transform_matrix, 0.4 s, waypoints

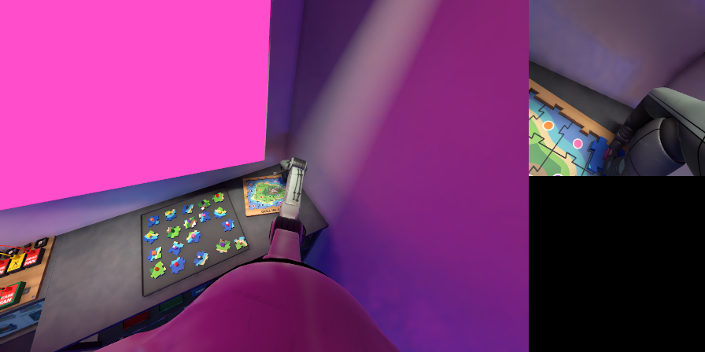R 807 -1 41, 1 1 -100, 97 25 1, 0, tips 20 42 148, 22 69 150, 8 54 75, -14 52 67. Base. Head 9 50. Camera 107 11 868, 64 10 -76, 15 -99 0
matrix: -0.245 0.969 0.012 0.807 0.969 0.245 0.007 -0.001 0.003 0.013 -1.000 0.041; gripper: 0.000; thumb: 0.020 0.042 0.148; index: 0.022 0.069 0.150; middle: 0.008 0.054 0.075; ring: -0.014 0.052 0.067
base: 0.000 0.000 0.000
head: 0.150 0.868

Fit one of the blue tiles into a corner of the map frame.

matrix: -0.239 0.971 0.012 0.807 0.971 0.239 0.006 -0.001 0.003 0.013 -1.000 0.037; gripper: 0.003; thumb: 0.020 0.040 0.149; index: 0.021 0.071 0.150; middle: 0.008 0.053 0.076
base: 0.001 0.000 0.000
